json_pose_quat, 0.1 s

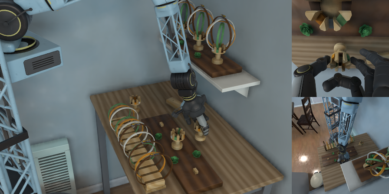R 625 -457 98, 33 -16 -93, 44 90 0, 57, tips 0 -41 176, 30 66 178, 0 39 180, -30 -25 119. Base. Camera -367 -1114 949, 60 61 -51, 71 -70 0
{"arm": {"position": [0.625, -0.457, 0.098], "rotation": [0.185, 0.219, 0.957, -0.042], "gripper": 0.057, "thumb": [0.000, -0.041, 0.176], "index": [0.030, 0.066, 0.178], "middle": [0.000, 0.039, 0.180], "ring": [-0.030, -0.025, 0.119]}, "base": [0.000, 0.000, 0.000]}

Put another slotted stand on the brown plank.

{"arm": {"position": [0.614, -0.467, 0.108], "rotation": [0.185, 0.281, 0.940, -0.056], "gripper": 0.042, "thumb": [0.000, -0.035, 0.175], "middle": [0.000, 0.031, 0.179]}}
